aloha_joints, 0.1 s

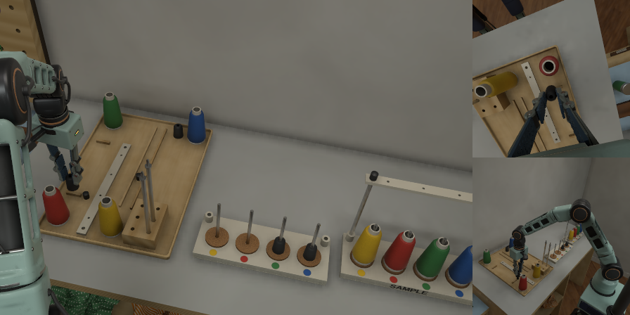R joints -26 35 -4 96 3 50 24, 511 196 109, 0 0 -100, 8 100 -1, 25. Torso joints 387. Base. Camera -209 -309 1028, 69 10 -72, 20 -98 6
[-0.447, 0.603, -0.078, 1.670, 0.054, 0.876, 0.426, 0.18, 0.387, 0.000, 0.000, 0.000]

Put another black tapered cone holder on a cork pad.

[-0.371, 0.554, -0.086, 1.694, 0.051, 0.908, 0.345, 0.01, 0.386, 0.000, 0.000, 0.000]
